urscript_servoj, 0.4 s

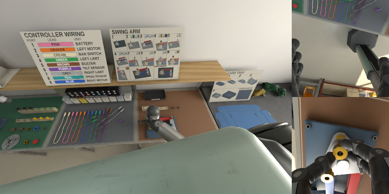R joints -6 13 -38 111 38 -100 -4, 354 -111 885, 0 0 -100, 100 9 0, 16, tips 0 -17 144, 23 10 146, 0 17 145, -23 77 145. L joints 9 139 5 117 -77 50 -148, 361 429 1403, 0 0 -100, 0 -100 0, 126, tips 0 76 145, 23 -74 147, 0 -74 147, -23 -74 147. Torso joints 924. Base. Head -13 56. Camera 122 -14 1639, 54 -13 -83, -22 -97 0
servoj([-0.1108, 0.2207, -0.6563, 1.9367, 0.6684, -1.7447, -0.0691]) # right
rq_move(223) # right
set_thumb([0.000, -0.017, 0.144]) # right
set_index([0.023, 0.010, 0.146]) # right
set_middle([0.000, 0.017, 0.145]) # right
set_ring([-0.023, 0.077, 0.145]) # right
servoj([0.1573, 2.4237, 0.0949, 2.0451, -1.3435, 0.8663, -2.5900]) # left
rq_move(0) # left
set_thumb([0.000, 0.076, 0.145]) # left
set_index([0.023, -0.074, 0.147]) # left
set_middle([0.000, -0.074, 0.147]) # left
set_ring([-0.023, -0.074, 0.147]) # left
set_torso([0.924])
set_base([0.000, 0.000, 0.0000])
set_head([-0.2266, 0.9760])

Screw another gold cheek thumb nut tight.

servoj([-0.0286, 0.2827, -0.8121, 1.9227, 0.9823, -1.7777, 0.6860]) # right
rq_move(254) # right
set_thumb([0.000, 0.003, 0.134]) # right
set_index([0.023, -0.004, 0.139]) # right
set_middle([0.000, 0.000, 0.139]) # right
servoj([0.1571, 2.4254, 0.0959, 2.0440, -1.3442, 0.8680, -2.5908]) # left
set_base([0.000, 0.000, 0.0002])
set_head([-0.2249, 0.9761])
